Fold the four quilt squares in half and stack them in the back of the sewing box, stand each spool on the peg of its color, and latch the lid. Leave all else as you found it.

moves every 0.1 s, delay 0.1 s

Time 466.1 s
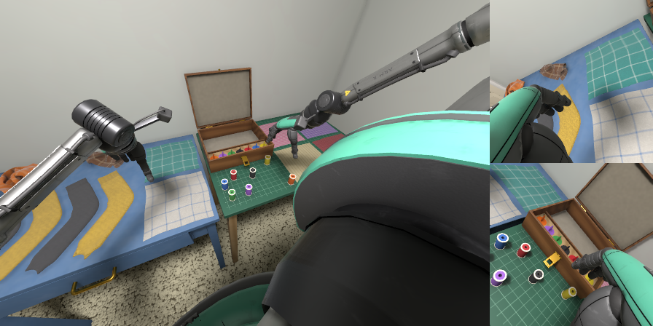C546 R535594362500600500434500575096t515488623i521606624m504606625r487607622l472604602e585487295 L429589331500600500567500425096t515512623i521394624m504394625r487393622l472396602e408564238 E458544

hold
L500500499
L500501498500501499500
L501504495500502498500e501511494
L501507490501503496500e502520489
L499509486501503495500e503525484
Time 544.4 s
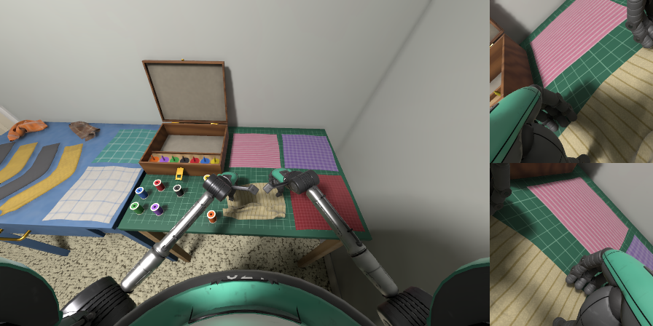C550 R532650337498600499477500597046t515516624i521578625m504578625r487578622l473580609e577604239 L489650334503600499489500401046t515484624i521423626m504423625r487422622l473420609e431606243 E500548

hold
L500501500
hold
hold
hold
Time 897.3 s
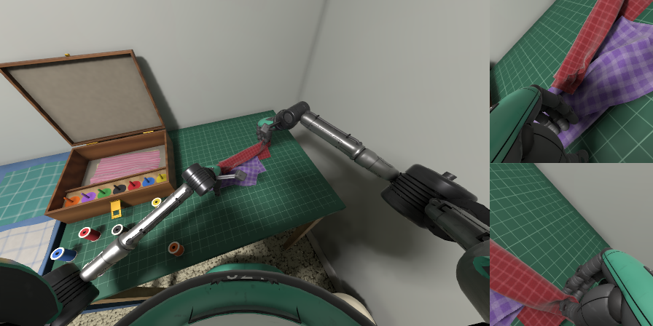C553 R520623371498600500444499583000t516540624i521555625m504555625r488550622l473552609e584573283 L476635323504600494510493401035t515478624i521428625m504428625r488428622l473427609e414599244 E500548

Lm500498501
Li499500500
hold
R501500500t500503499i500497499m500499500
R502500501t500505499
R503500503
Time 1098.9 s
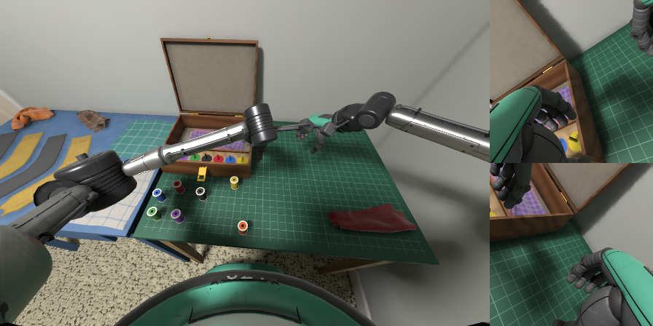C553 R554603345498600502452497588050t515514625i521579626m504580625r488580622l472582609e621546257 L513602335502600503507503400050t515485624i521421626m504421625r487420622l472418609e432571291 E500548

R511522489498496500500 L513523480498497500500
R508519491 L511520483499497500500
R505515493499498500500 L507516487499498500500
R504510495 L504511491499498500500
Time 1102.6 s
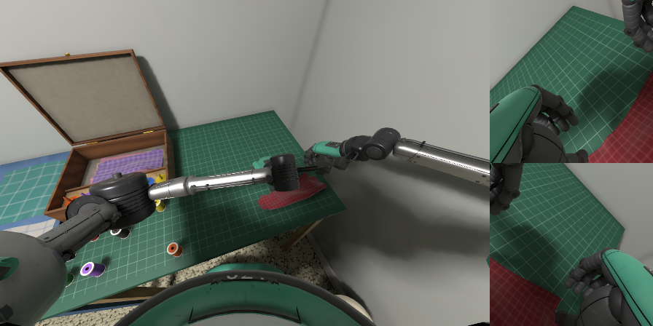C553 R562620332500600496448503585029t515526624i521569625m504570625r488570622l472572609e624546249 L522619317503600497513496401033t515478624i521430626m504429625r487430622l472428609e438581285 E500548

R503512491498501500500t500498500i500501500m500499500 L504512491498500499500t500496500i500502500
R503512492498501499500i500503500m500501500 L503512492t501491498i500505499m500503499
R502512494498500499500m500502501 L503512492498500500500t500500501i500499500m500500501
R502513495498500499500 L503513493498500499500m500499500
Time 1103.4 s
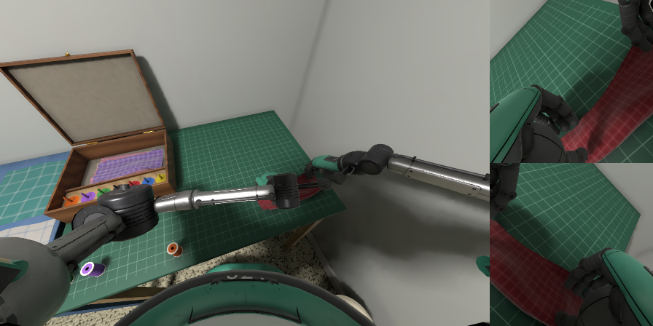C553 R564631326501600491448509585030t515524624i521569625m504570625r488569622l472572609e624549249 L525631311505600492513491401029t515475625i521431625m504430625r487430622l472428609e440585281 E500548

R500506499499500500500 L500506498499500500500
R500503499 L500503499
hold
hold
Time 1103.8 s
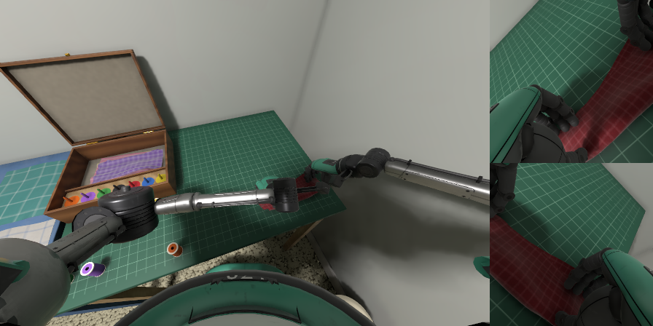C553 R564634326501599490448510585030t515524624i521569625m504570625r488569622l472572609e623549249 L525633310505599491513490401030t515475624i521431625m504430625r487430622l472428609e440586281 E500548

hold
hold
hold
R501499500
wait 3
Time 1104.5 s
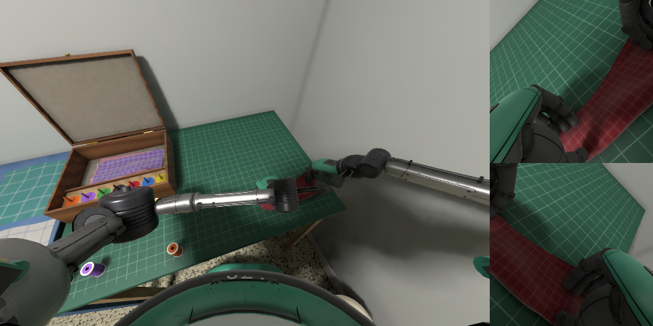C553 R565633326501599490448510585030t515524624i521569625m504570625r488569622l472572609e623549249 L525633310505599491513490401030t515475624i521431625m504430625r487430622l472428609e440586281 E500548

hold
R500501500 L500500500
L500501500
R500501500
R499501500 L500501500
R499502499 L500501500
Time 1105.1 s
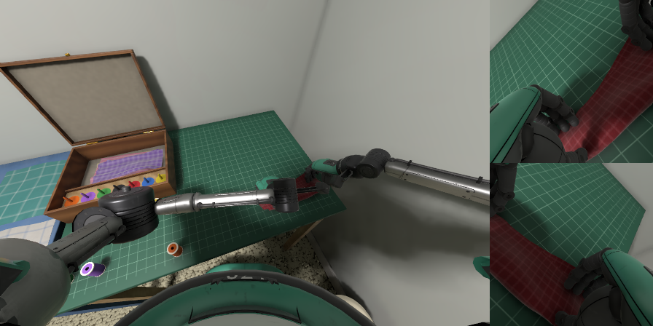C553 R565634326501599490448510585030t515524624i521569625m504570625r488569622l472572609e623549249 L525633310505599491513490401030t515475624i521431625m504430625r487430622l472428609e440586281 E500548

L500501499
R501501500 L500501499
R501501500 L500501500
R500502500 L500502500
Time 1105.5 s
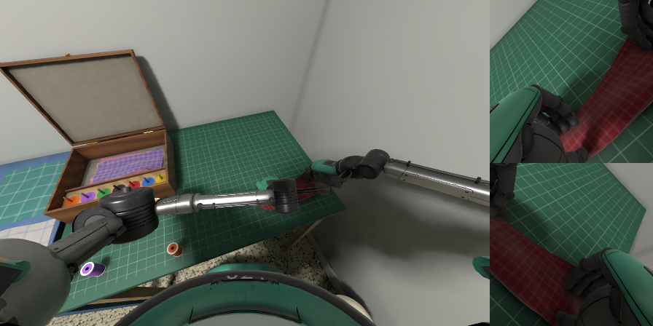C553 R565635326501599490448510585030t515524624i521569625m504570625r488569622l472572609e623550249 L525634310505599491513490401030t515475624i521431625m504430625r487430622l472428609e440586280 E500548

Rt500501500
hold
R500501499
hold
hold
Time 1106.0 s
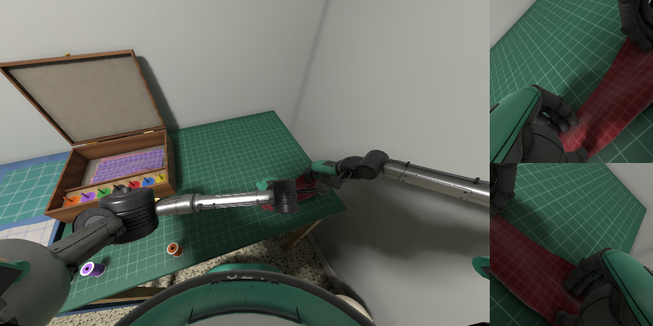C553 R565635326501599490448510585029t515525624i521569625m504569625r488569622l472572609e623550249 L525634310505599491513490401029t515475624i521431625m504430625r487430622l472428609e440586280 E500548

R500501500 Lt501501500
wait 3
L500501500499500500500
R500501500499500499500 L500500501496500499500
R500500500498500499500 L500499501494500499500
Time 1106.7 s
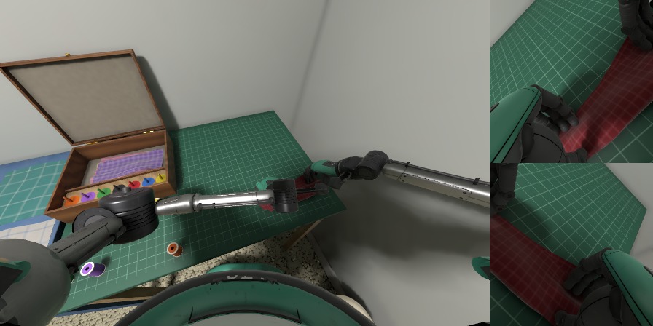C553 R565635326502599489448510585029t515525624i521569625m504569625r488569622l472572609e623550250 L525634310506599488512487402030t515476624i521431625m504430625r487430622l472428609e440586280 E500548

R500501500497500499500 L500500501493500499500
R500501500498500499500 L500500501494500499500
R500501500499500499500 L500501500
hold
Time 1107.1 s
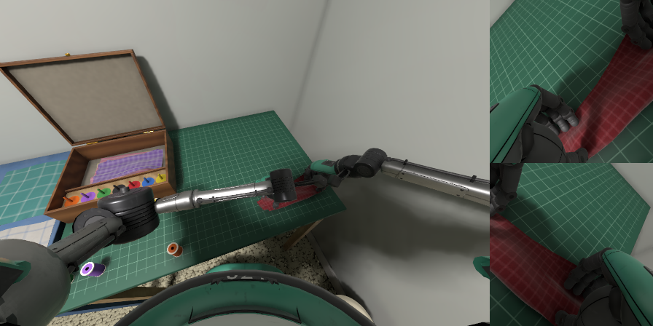C553 R565635326503599487448513585029t515525624i521569625m504569625r488569622l472572609e623550250 L525634310507598481512480403030t515476624i521431625m504430625r487430622l472428609e440586280 E500548

Ri500500501
Lm500501501
hold
Ri500501500m499501501
hold
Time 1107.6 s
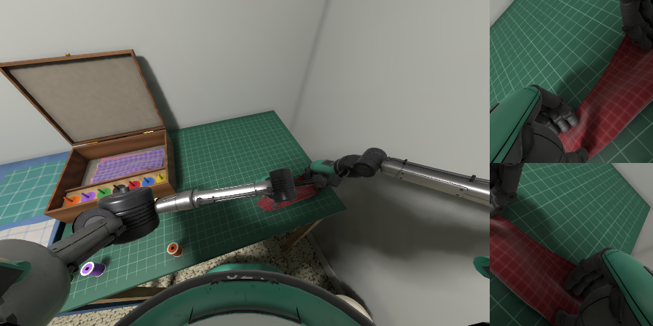C553 R565635326503599487448513585029t515525624i521569626m504569625r488569622l472572609e623550250 L525634310507598481512480403030t515476624i521431625m504431625r487430622l472428609e440586280 E500548

hold
Li501499500
R500501501i501501500m500501501 L500501501
R499501504 L499501504
R498501507 L498501506
R498501508i500502500m500503501 L498501507m500499500
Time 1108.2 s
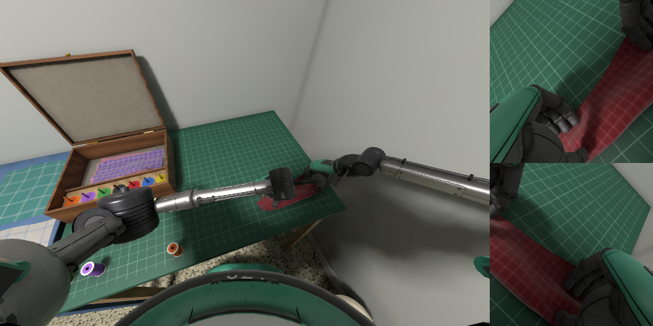C553 R564635327503599487448513585028t515525624i521568625m504567625r488569622l472572609e622551252 L525634311507598481512480403030t515476624i522430625m504432625r487430622l472428609e439586281 E500548

R498501507 L497501507i499500500m500498500
R497501507m500504501 L497501507
R497502507i500502501m500505501 L497502507
R498502508 L497502507
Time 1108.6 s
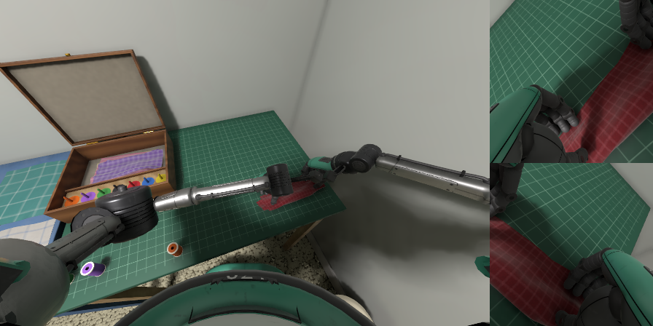C553 R563635330503599487449513585028t515525624i521568625m504567625r488569622l472572609e621552254 L524635314507598480512480403029t515476624i521433625m504432625r487430622l472428609e439585281 E500548

R498501508i500503501m500505501 L497502507
R497502508i500504501 L497502507i500497501
R497502508m500504501 L497502508i500496501m500497501
R497502508i500505501m500504502 L497503508i500495501
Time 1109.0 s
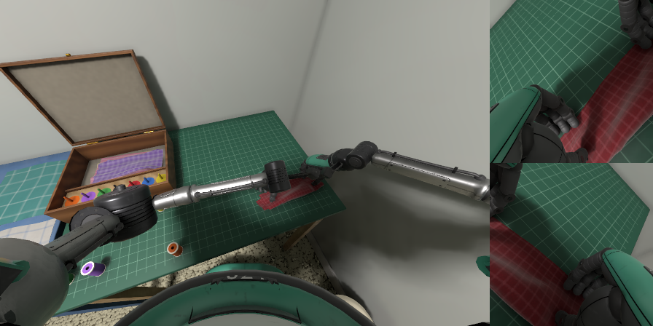C553 R562635332503599487448513585028t515525624i521567625m504569625r488569622l472572609e620553256 L523635316507598481512480403028t515476624i521434625m504432625r487430622l472428609e439585282 E500548

R497502508t500499500 L497503508m500496501
R498502508i500505501m500504502 L496503508i500493501
R498502508i500505501 L496503509m500495502
R497502508 L496503509i500492502
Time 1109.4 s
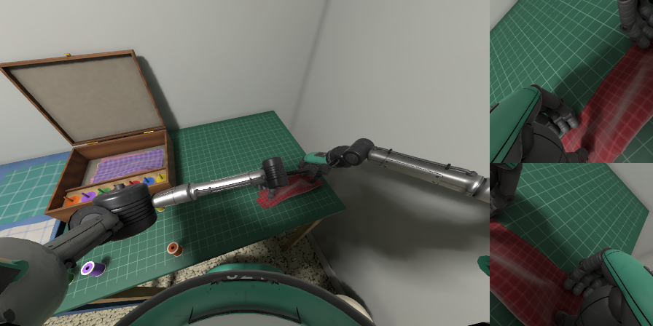C553 R561635335503599487448513585030t515524624i521569626m504569625r488569622l472572609e619554258 L522635319507598481512480403027t515476624i521434624m504433624r487430622l472428609e438585282 E500548

R497502508 L496503508i501491502m500494502
R498502508 L496503508i501491502
R498502509 L496503508i501490502m499494502
R497502509i500504500 L497503509m499494502
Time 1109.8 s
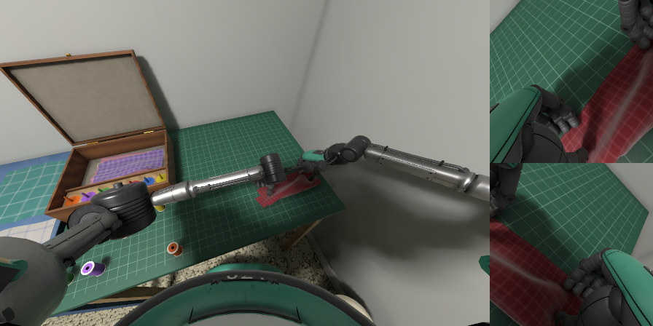C553 R560635338503599487448513585030t515524624i521569626m504569625r488569622l472572609e617556261 L521635322507598481512480403029t515476624i521433625m504432625r487430622l472428609e438584283 E500548

R497502509 L497504509i500490501m499494502
R497502509 L496504509i500490501
R497502509 L495503509i500489501
R497502509 L495503509m500493502
